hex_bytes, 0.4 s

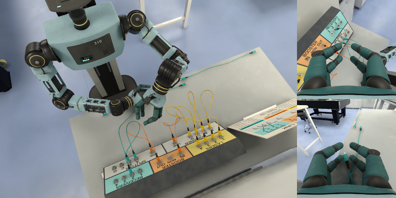R -25 1039 493, 75 33 57, 60 0 -80, 13, tips 19 -15 131, 19 15 131, -19 15 131, -19 -15 131. L -39 778 250, -44 70 -56, -79 0 61, 20, tips 19 18 131, 19 -18 131, -19 -18 131, -19 17 131. Base. Camera 1075, -3 92 39, 100 3 0

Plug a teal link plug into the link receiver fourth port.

7F37957DD800800800E06800800800800800800800800800800800800800800800800800800D33800800800800800800800800800800800800800800800
